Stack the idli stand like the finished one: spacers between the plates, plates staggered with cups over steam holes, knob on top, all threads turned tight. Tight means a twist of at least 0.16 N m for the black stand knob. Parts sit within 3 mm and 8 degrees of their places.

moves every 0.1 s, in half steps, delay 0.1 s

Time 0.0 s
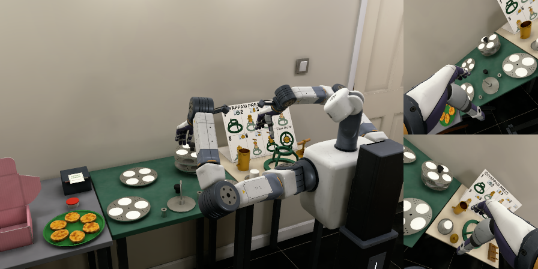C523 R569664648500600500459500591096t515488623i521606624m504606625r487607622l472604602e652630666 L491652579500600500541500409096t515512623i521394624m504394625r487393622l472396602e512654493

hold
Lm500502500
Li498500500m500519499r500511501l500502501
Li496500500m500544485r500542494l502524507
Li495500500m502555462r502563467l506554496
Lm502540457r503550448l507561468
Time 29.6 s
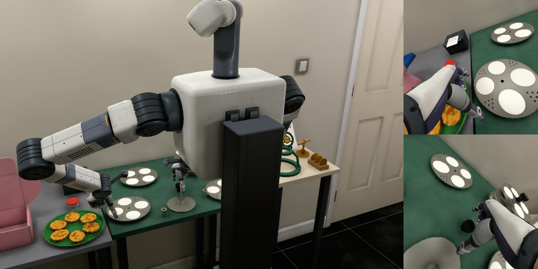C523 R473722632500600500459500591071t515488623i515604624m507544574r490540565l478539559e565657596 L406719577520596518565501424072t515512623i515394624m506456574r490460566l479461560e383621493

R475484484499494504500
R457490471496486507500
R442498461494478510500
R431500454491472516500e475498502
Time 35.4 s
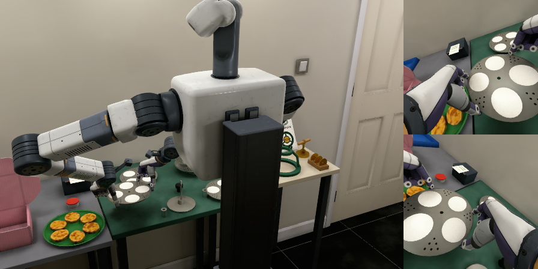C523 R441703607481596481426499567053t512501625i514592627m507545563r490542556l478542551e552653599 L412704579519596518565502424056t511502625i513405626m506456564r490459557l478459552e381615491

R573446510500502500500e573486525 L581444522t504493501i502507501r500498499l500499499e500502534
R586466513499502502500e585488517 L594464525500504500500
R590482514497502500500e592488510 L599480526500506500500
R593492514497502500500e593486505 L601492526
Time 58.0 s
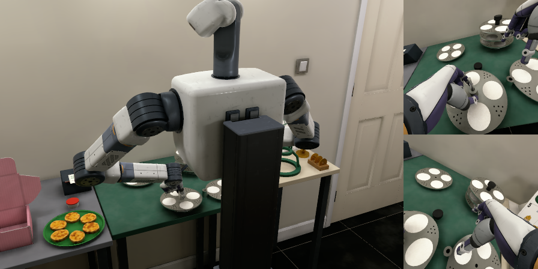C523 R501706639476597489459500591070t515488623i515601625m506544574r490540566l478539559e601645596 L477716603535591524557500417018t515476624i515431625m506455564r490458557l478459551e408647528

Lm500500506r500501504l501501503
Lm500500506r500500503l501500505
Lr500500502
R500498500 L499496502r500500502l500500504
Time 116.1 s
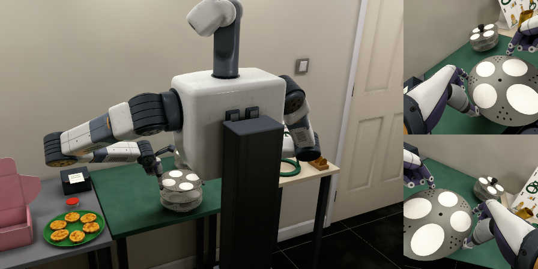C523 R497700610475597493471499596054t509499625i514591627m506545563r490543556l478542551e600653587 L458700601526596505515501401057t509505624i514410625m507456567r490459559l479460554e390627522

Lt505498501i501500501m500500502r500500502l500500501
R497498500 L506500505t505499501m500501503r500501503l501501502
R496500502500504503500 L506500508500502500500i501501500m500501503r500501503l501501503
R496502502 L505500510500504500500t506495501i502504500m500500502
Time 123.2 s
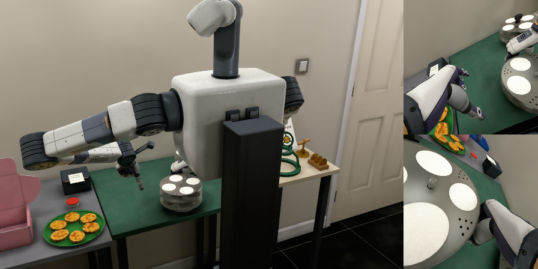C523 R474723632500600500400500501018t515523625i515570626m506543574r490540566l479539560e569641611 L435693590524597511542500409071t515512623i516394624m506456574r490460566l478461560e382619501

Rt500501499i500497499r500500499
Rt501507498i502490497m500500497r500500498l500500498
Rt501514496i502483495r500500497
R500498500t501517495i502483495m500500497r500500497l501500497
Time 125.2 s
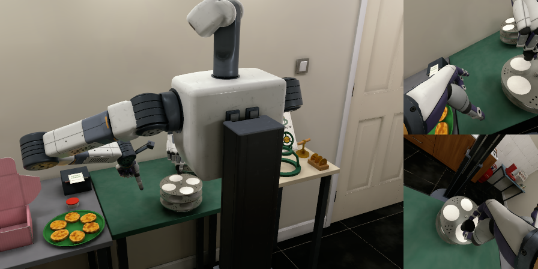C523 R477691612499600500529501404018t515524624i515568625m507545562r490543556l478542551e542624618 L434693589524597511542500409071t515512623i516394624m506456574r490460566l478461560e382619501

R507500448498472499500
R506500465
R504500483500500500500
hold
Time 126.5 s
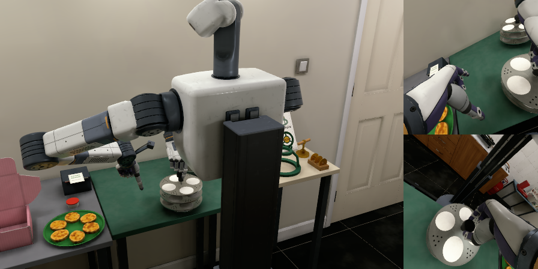C523 R478693604500600500541500409018t515524624i515568625m507545562r490543556l478542551e542626617 L435693590524597511542500409071t515512623i516394624m506456574r490460566l478461560e382619501

R500508500
R500506500
hold
hold
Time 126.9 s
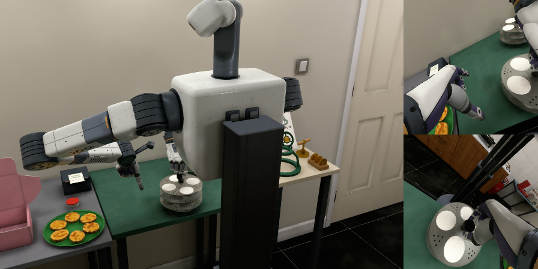C523 R478695604500600500541500409018t515524624i515568625m507545562r490543556l478542551e541627617 L435693589524597511542500409071t515512623i516394624m506456574r490460566l478461560e382619501

hold
R498502499
R497504500
R497506500
R497506500
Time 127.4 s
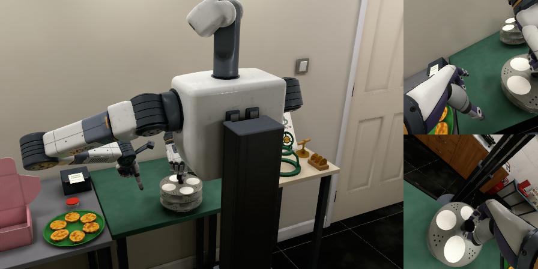C523 R478696604500600500541500409017t515524624i515568625m507545562r490543556l478542551e541627616 L435693590524597511542500409071t515512623i516394624m506456574r490460566l478461560e382619501

hold
hold
R497506500500510500500
R498506499500526500500
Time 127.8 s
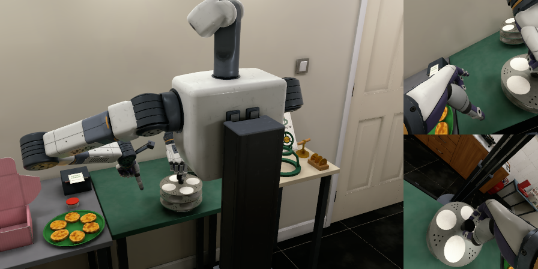C523 R478696604500600500540500408017t515524624i515568625m507545562r490543556l478542551e541627616 L435693589523597511542500409071t515512623i516394624m506456574r490460566l478461560e382619501

R498506499500548500500
R499506502500568500500e557512507
R499506502500584500500
R500506500500596500500
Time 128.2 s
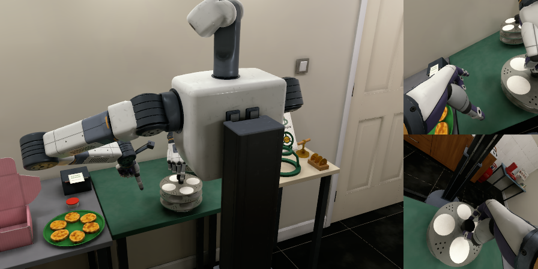C523 R478696604500600501502501400017t515524624i515568625m507545562r490543556l478542551e553630618 L435693589524597511542500409071t515512623i516394624m506456574r490460566l478461560e382619501

R499506502499600502500e596516498
R499506502499602502500
R500506503500604500500
R500506500500602500500e581520479
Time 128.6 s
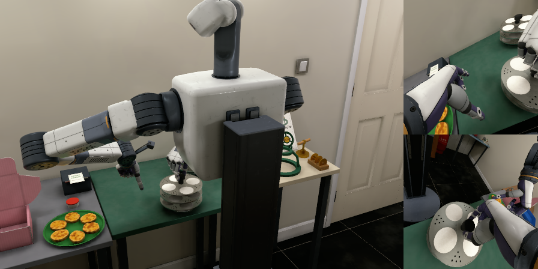C523 R478696604501600500434501425017t515524624i515568625m507545562r490543556l478542551e572632617 L435693589524597511542500409071t515512623i516394624m506456574r490460566l478461560e382619501

R500506500499596502500e566542462
R502506501500592503500
R502506501502592501500e537554450
R502506501500594500500
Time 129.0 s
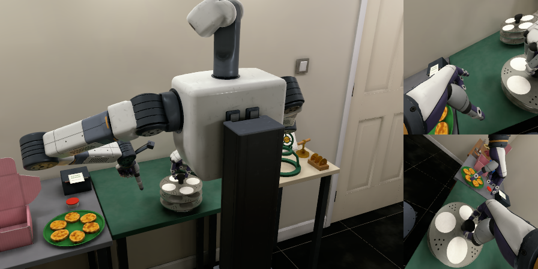C523 R478696603500600500401500486017t514524624i515568625m507545562r490543556l478542551e583641608 L435693589524597511542500409071t515512623i516394624m506456574r490460566l478461560e382619501

R502506501500598500500
R502506501501602498500
R502506501501602498500
R502506501500604500500
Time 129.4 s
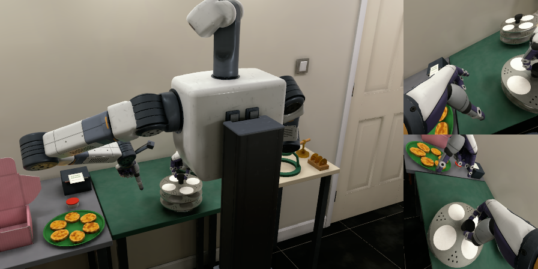C523 R477696604500600500417500555017t513524624i515568625m507545562r490543556l478542551e580657593 L435693589524597511542500409071t515512623i516394624m506456574r490460566l478461560e382619501

R504506501500602500500t504518496e430556428
R504506501501602498500
R503506500500576497500
R503506497500536497500
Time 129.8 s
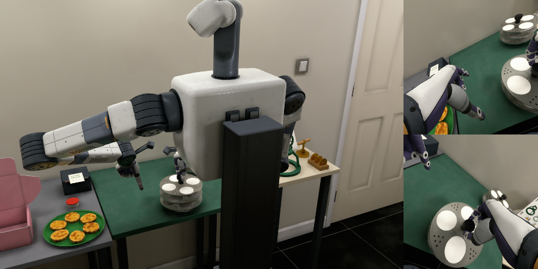C523 R477696604499600500475500597017t515525624i515568625m507545562r490543556l478542551e565667579 L434693589524597511542500409071t515512623i516394624m506456574r490460566l478461560e382619501

hold
hold
Rt503516496i503482495
R501504498501496498500t501508498i501491498
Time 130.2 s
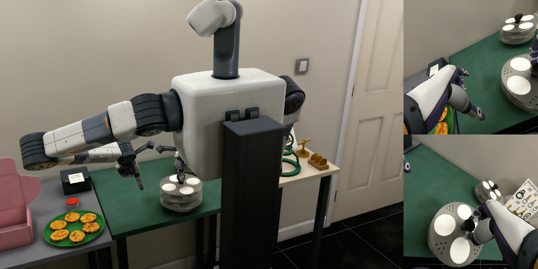C523 R478696604499600500483500599017t515525624i515568625m507545562r490543556l478542551e563667578 L435693590524597511542500409071t515512623i516394624m506456574r490460566l478461560e382619501

R501502498501490498500t499500500i499500500
R503502500498472499500t500498500i500502500
R503502500498450499500t499496500i500504500e547478537
R503500500500424500500t500493500i501506500m500499503r500499502l500499501
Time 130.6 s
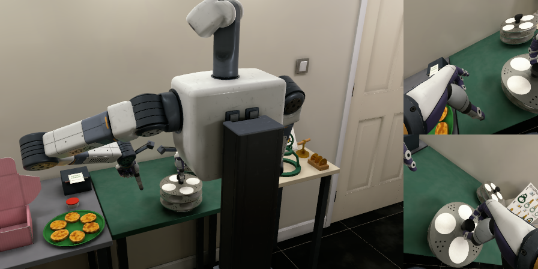C523 R478696604500600500473500596020t515523624i514571625m507545562r490543556l478542551e566666580 L434693589524597511542500409071t515512623i516394624m506456574r490460566l478461560e382619501

R502500501499404502500m500498507r500499504l501497503
R500500500499394502500t500497500m500498508r500497505l500498505e569436577
R500498500499392502500m500499507r500499506l500499503
R500498500499394502500m500500505l500500502
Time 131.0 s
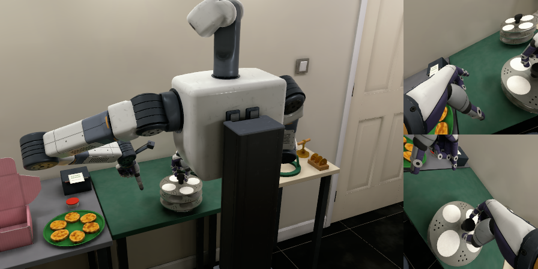C523 R478696603501600500414501551028t515517624i515577625m507543570r490540561l478539555e583652598 L435693589524597511542500409071t515512623i516394624m506456574r490460566l478461560e382619501

R499498502499396502500r500501503l501500502
R500498503499402502500r500500502
R500498503499408502500r500500502l500500502
R499498502497410500500l500500502
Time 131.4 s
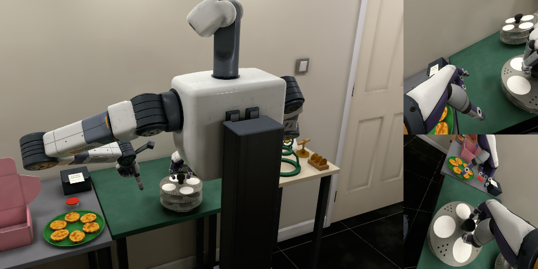C523 R478696603501600501402501478028t515517624i515577625m507543574r490541565l479539557e581637612 L435693590524597511542500409071t515512623i516394624m506456574r490460566l478461560e382619501

R499498502497408500500
R497498500499406502500
R497500500500400500500e415484517
R498500499500394500500
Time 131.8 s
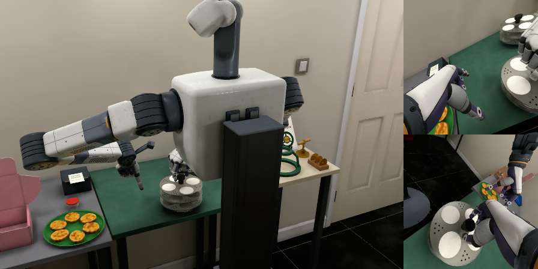C523 R478696604500600500433500426028t515517624i515577625m507543574r490541566l479539559e571634616 L435693590523597511542500409071t515512623i516394624m506456574r490460566l478461560e382619501

R499498502500392500500
R500500500500392500500
R498500499501390498500e393466496
R500500500501392498500
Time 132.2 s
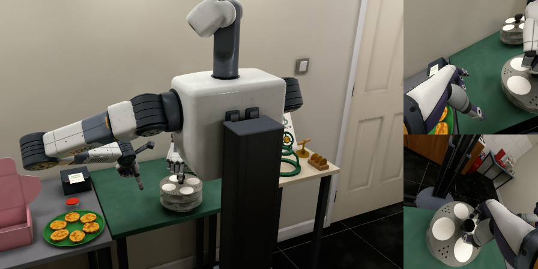C523 R478696603499600499517500401028t515517624i515577625m507543574r490541566l479539559e545628617 L435693590523597511542500409071t515512623i516394624m506456574r490460566l478461560e382619501

R499500502501394498500e415468485
R500502500501394498500
R500500500503392500500
R500500500503392500500e455474491
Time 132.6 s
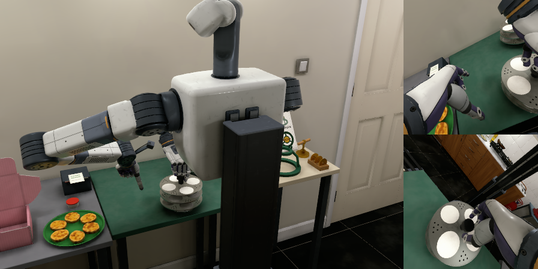C523 R478696604500600499582500443028t515517624i515577625m507543574r490541566l479539559e530622614 L434693590524597511542500409071t515512623i516394624m506456574r490460566l478461560e382619501

R500500500501392498500
R502500501501406498500
R500500500500446500500
hold
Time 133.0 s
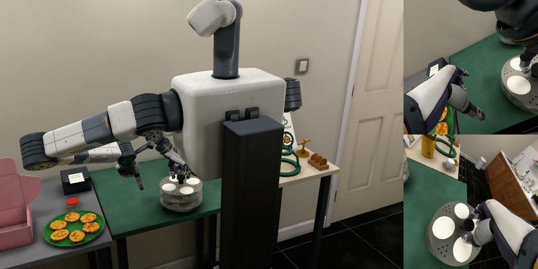C523 R478696604500600500600500507028t515517624i515577625m507543574r490541566l479539559e525618614 L435693589524597511542500409071t515512623i516394624m506456574r490460566l478461560e382619501

hold
hold
R500500500500504500500t500508500i500492500
R500500500501506498500t500512500i500488500
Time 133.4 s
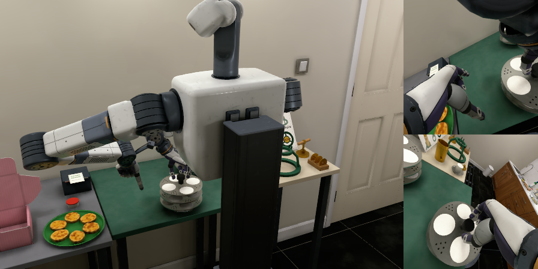C523 R478696604500600500599500514027t515517624i515576625m507543574r490541566l479539559e525617614 L435693590524597511542500409071t515512623i516394624m506456574r490460566l478461560e382619501

R500500500501510498500t500502500i500497500
R500500500500518500500t501505499i501495499r500500499
R500500500499538502500t501511497i501489497m500500497r500500497l500501498e503498503
R500500500500558500500t502518496i502482495l501500497
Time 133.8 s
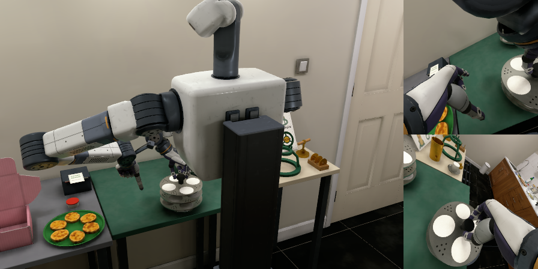C523 R478696604500600500600500503018t515524624i516570625m507543574r490541565l479539559e525618614 L435693589524597511542500409071t515512623i516394624m506456574r490460566l478461560e382619501

R500500500500580500500t502517496m500500497r500500497l501501497
R500500500500598500500t502518496i502482495m500500497r500500497l501501498e533520507
R502500501500604500500m500500497l500500498
R503500500499604502500m500500497r500500497l500500498
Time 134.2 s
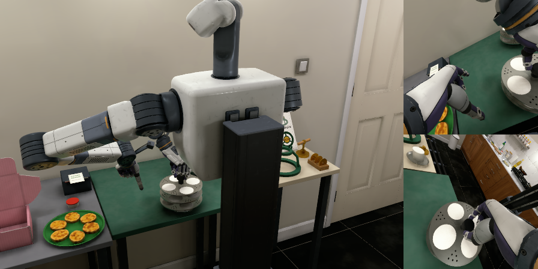C523 R478696604501600500582500442016t514525624i515569625m507543569r490541561l479540555e531622615 L434693590524597511542500409071t515512623i516394624m506456574r490460566l478461560e382619501

R501500498499604502500t503518495m500500497l500500498
R501500498500606500500m500500497r500501497l500501498
R500500500500606500500
R501500498500604500500m500501498r499501498l500501498e600520509
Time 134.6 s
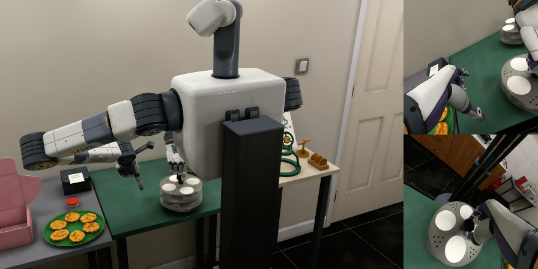C523 R478696604501600500516500401016t514525624i515568625m507543565r490541558l479541553e549628618 L435693590524597511542500409071t515512623i516394624m506456574r490460566l478461560e382619501

R501500498502604501500
R503502500502604501500
R503500500502604501500m500501499r500501499e596506495
R501500498502602501500
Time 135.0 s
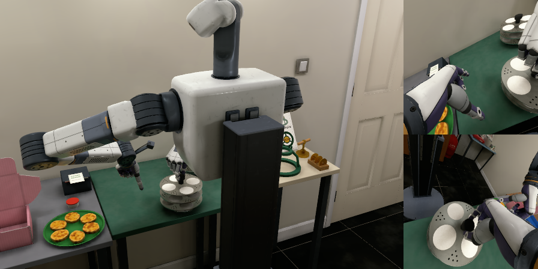C523 R478696604501600500442501419016t514525624i515569625m507544564r490542557l478541551e570631618 L435693590524597511542500409071t515512623i516394624m506456574r490460566l478461560e382619501

R501502498500596503500e572518480
R501500498500588503500e560550457
R501500498502588501500e545562447
R501502498503590500500
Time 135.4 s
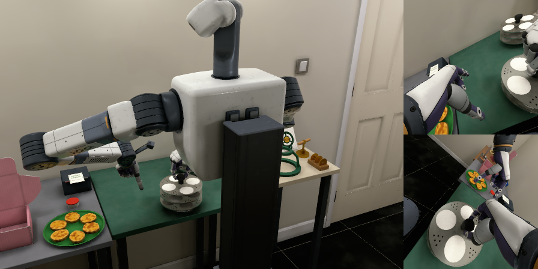C523 R478696604501600499403500476017t514525624i515569625m507545563r490542556l478541551e583639610 L435693590524597511542500409071t515512623i516394624m506456574r490460566l478461560e382619501

R500502497503592500500
R500500497503598500500
R500500497503604500500
R500502497503606500500
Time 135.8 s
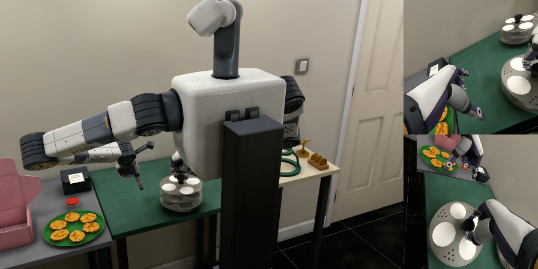C523 R478696604500600499411501546017t514525624i515569625m507545563r490542556l478541551e582654596 L435693590524597511542500409071t515512623i516394624m506456574r490460566l478461560e382619501

R500500497501606498500
R498500499501606498500
R498500499503594497500e417538440
R500500497503554497500
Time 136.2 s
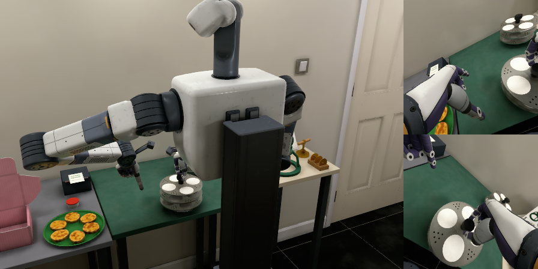C523 R478696604499600499469501595017t514525624i515569625m507545563r490542556l478541551e566666581 L435693589524597511542500409071t515512623i516394624m506456574r490460566l478461560e382619501

hold
R501500498501502498500
hold
Rt502512497i502488497
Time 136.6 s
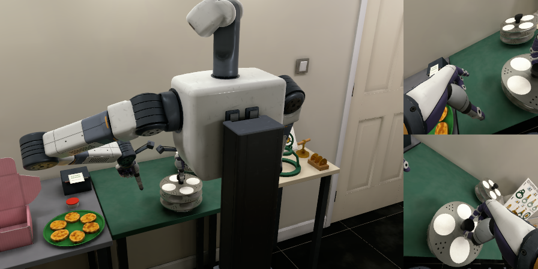C523 R478696604500600500484500599017t515525624i515569625m507545563r490542556l478541551e564666580 L435693590524597511542500409071t515512623i516394624m506456574r490460566l478461560e382619501

R498500499500496500500t500503500i500497500
R498500499500486500500t500498500i500501500
R500500500500466500500t500496500i500503500
R500500500500444500500t499493500i500506500m500500501r500500501l500500501
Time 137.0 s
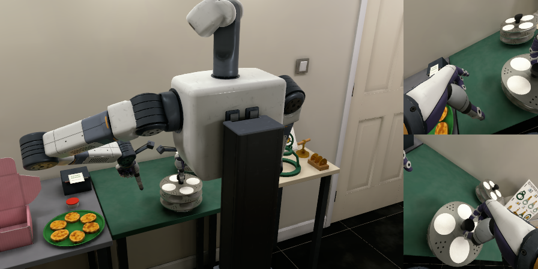C523 R478696604500600500480500598019t515524624i514571626m507545563r490542556l478541551e565666581 L435693589524597511542500409071t515512623i516394624m506456574r490460566l478461560e382619501

R500500500500420500500t500494500i501506500m500499505r500500503
R500500500500402500500i500504500m500500506r500499503l500498505e575446572
R502500501499394502500i500501500m499500506r500498507l500499503
R502498501499394502500m499500505l501497504
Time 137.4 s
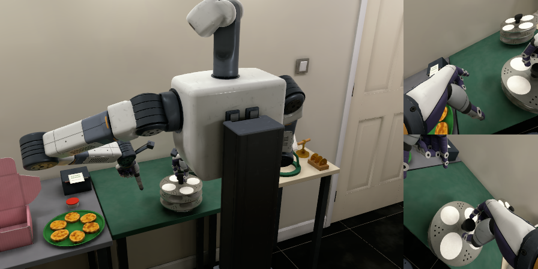C523 R478697603501600501423501564028t515517624i515577626m507545568r490542559l478540554e581655596 L435693589524597511542500409071t515512623i516394624m506456574r490460566l478461560e382619501

R500498500499396502500i500499500m500499504r500500504l501498503
R499498502497400500500m500499503r500500502l501499503
R499498504497406500500r500500502
R499498504499408502500m500500501
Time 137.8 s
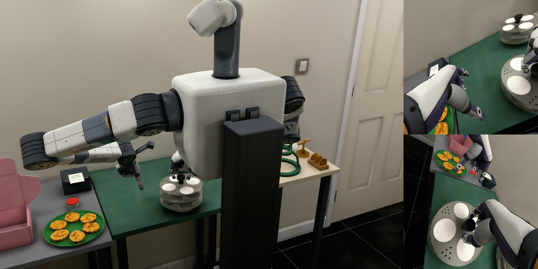C523 R478697603501600500400501494028t515517624i515576626m506544573r490541565l479538558e582639610 L435693589523597511542500409071t515512623i516394624m506456574r490460566l478461560e382619501

R499498502499408502500l500501501e455454540
R499498502499408502500
R499498502499404502500
R498500499498400499500
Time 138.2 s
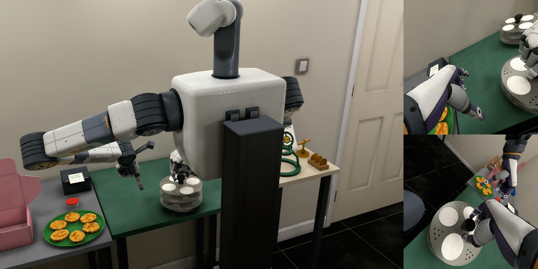C523 R478696604500600501427501432028t515517624i515576626m506544574r490540566l479539559e571632617 L435693590523597511542500409071t515512623i516394624m506456574r490460566l478461560e382619501

R498498499498394499500
R498498499500392500500
R498500499500392500500e393476499
R500500500501392498500e395464497
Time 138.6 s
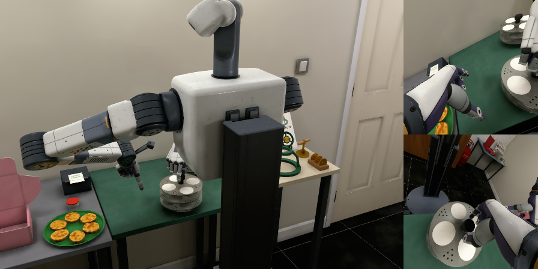C523 R478696603499600500497500400028t515517624i515576626m506544574r490540566l479539559e550629617 L435693590524597511542500409071t515512623i516394624m506456574r490460566l478461560e382619501

R499500502501390498500
R499500502501392498500
R500500500501392498500e429474484
R502500501503392500500
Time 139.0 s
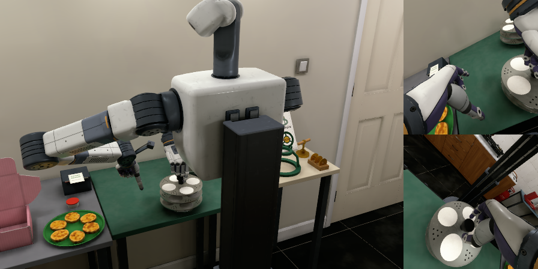C523 R478696603499600499563500422028t515517624i515576626m506544574r490540566l479539559e535625615 L435693590524597511542500409071t515512623i516394624m506456574r490460566l478461560e382619501

R500500503503392500500
R500500500501392498500
R500500500501408498500
R500498500501452498500
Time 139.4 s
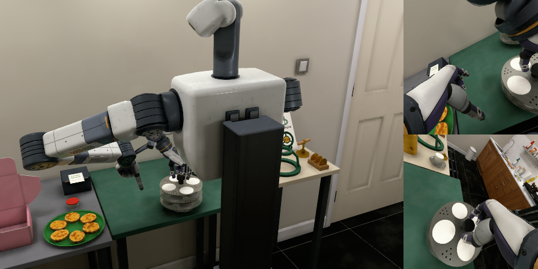C523 R478696604500600500600500501028t515517624i515576626m506544574r490540566l479539559e525618613 L435693589524597511542500409071t515512623i516394624m506456574r490460566l478461560e382619501

hold
hold
Rt500503500i500496500
R500500500499504502500t500512500i500488500
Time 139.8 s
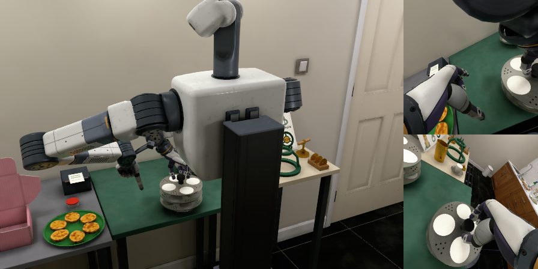C523 R478696604500600500599500514028t515517624i515576626m506544574r490540566l479539559e525618613 L435693590524597511542500409071t515512623i516394624m506456574r490460566l478461560e382619501

R500500500499512502500
R500500500500520500500t501505500i501495499
R500502500500538500500t501509498i502489497m500500498r500500497l500500498e497494500
R500502500500558500500t502517495i502483494m500500497
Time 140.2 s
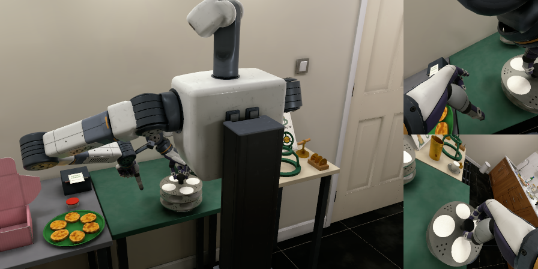C523 R478696604500600500600500503018t514523625i515569626m506544574r490540566l479539559e525618614 L435693589524597511542500409071t515512623i516394624m506456574r490460566l478461560e382619501

R499500502500580500500t503518495i502483495m500500497r500500497l501500497
R500500500500596500500t503516496i502484496m500500497r500500497e532520509
R502500501500604500500t502510498i501489498m500500497r500500497l501501498
R502500501500604500500t503509498i501491498m500500497r500500497l500501498
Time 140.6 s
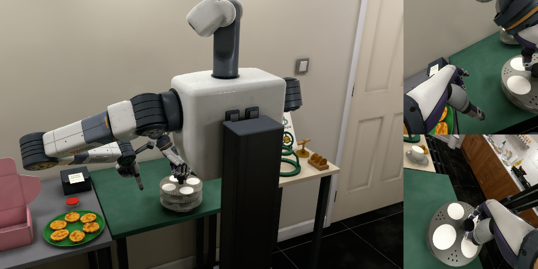C523 R478696604500600500582500443017t514525624i515569625m506544570r490540562l479539556e531622615 L435693589524597511542500409071t515512623i516394624m506456574r490460566l478461560e382619501

R502500501499604502500t503511498i501488497m500500497r500500497l500500498
R502500501499606502500t504513497i502487497m500500497l500500498
R503500500500606500500t503515496i502485496m500500497r500501497l500501498
R503500500500606500500t503517496i502483496m500500497l500501498
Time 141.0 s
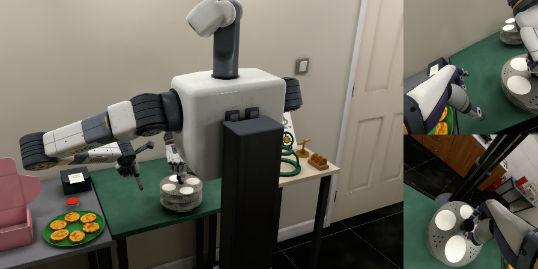C523 R478696604500600500517500401017t514524624i515569625m506544566r490540559l479540553e549628618 L434693589524597511542500409071t515512623i516394624m506456574r490460566l478461560e382619501

R503500500502604501500t504519495i502482495m500501498e603514506
R503500500502604501500m500501498r499501499l500501499
R503500500500602503500
R503500500500600503500r500501499e585500493
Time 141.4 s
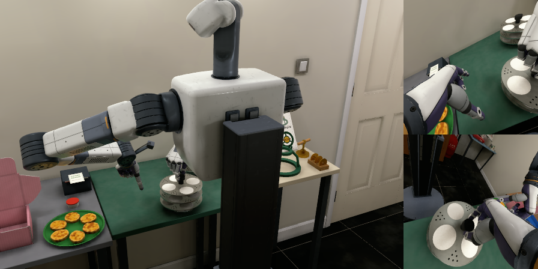C523 R478696604501600500442501419017t514525624i514568625m506545563r490542557l478541551e569631618 L435693589524597511542500409071t515512623i516394624m506456574r490460566l478461560e382619501

R503500497502596501500e572512483
R503500497502590501500e562548458
R503500497502588501500e548564447
R503502497500588500500
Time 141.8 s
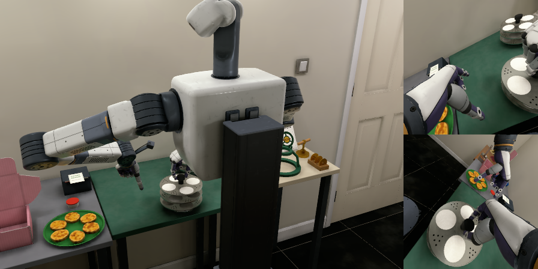C523 R478696604501600499403501476017t514525624i514569625m506545563r490542556l478542551e582638611 L435693590524597511542500409071t515512623i516394624m506456574r490460566l478461560e382619501

R501502496502590501500
R501500496503596500500
R500500497503602500500
R500500497503606500500
